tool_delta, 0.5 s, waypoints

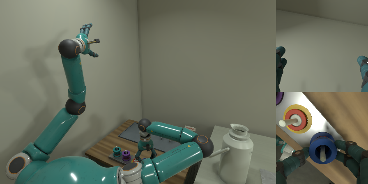R 14 696 793, 0 100 0, 95 0 31, 40, tips 0 -28 145, 12 30 146, -12 28 146. L -231 25 889, 14 -8 99, 13 99 6, 126, tips 0 75 145, 12 -74 147, -12 -74 147. Base. Camera 756, -2 33 94, 100 5 0

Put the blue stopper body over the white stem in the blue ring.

R500500500500500500509t500495500i500503500m500505500 L500501501500500500500 B500500500
